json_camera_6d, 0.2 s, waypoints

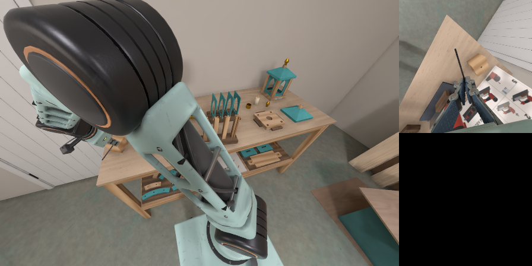R -386 42 602, -12 28 95, -89 -46 2, 3. Base. Camera 619, 0 -69 -72
{"arm": {"position": [-0.386, 0.042, 0.602], "rotation": [-0.444, 0.842, -0.307, -0.887, -0.461, 0.021], "gripper": 0.003}, "base": [0.000, 0.000, 0.000]}

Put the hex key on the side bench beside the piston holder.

{"arm": {"position": [-0.386, 0.082, 0.644], "rotation": [-0.654, 0.720, -0.232, -0.742, -0.670, 0.012], "gripper": 0.000}, "base": [0.000, 0.000, 0.000]}
